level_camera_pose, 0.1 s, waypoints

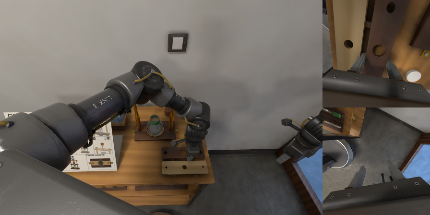R 518 624 271, 0 100 0, 81 0 59, 62. L 135 723 329, 0 100 0, -3 0 100, 57. Base. Head 21 49. Camera 747, 0 76 65, 100 0 0
R630656318500600500581500559062 L534681332500600500497500600057 B500500500 E500500

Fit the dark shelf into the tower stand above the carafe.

R630656318501600500581500559062 L533677332500600500497500600047 B500500501 E497500
